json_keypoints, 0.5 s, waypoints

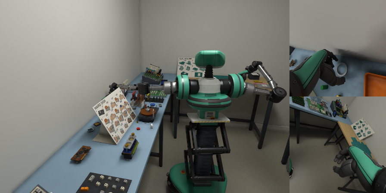R 330 -401 225, 1 1 -100, 87 49 1, 12, tips 15 34 124, 24 61 125, 6 61 125, -10 40 66, -21 40 59. L 268 867 27, -1 0 -100, 52 -86 0, 41, tips 15 -8 124, 15 -85 125, 6 -44 74, -10 -40 66, -21 -39 59. Base. Camera -1331 469 762, 93 2 -37, 1 -100 -2
{"right": {"points": [329.3, -402.0, 344.7, 315.9, -408.9, 224.6, 343.9, -393.0, 224.9], "thumb": [15.1, 33.6, 124.0], "index": [23.8, 60.8, 125.3], "middle": [6.3, 60.8, 125.2], "ring": [-10.3, 40.4, 66.0], "little": [-21.1, 39.5, 59.2]}, "left": {"points": [269.0, 866.5, 146.7, 284.0, 840.5, 26.6, 252.3, 892.8, 26.9], "thumb": [14.7, -8.3, 124.2], "index": [14.8, -85.3, 125.5], "middle": [6.2, -43.7, 74.1], "ring": [-10.2, -40.3, 66.0], "little": [-21.5, -39.0, 59.3]}, "base": [0.0, 0.0, 0.000]}

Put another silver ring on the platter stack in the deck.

{"right": {"points": [329.4, -401.6, 345.1, 315.9, -408.6, 225.0, 344.1, -392.6, 225.2], "thumb": [14.7, 33.7, 123.8], "index": [24.2, 61.1, 125.1], "middle": [6.2, 61.5, 125.2], "little": [-20.9, 39.6, 59.1]}, "left": {"points": [269.7, 866.3, 128.8, 284.1, 840.3, 8.5, 252.3, 892.7, 9.0], "thumb": [14.7, -8.1, 124.2], "index": [14.8, -85.4, 125.5], "middle": [6.2, -43.7, 74.2], "ring": [-10.3, -40.3, 65.2], "little": [-21.2, -38.8, 58.7]}, "base": [0.0, 0.2, -0.001]}
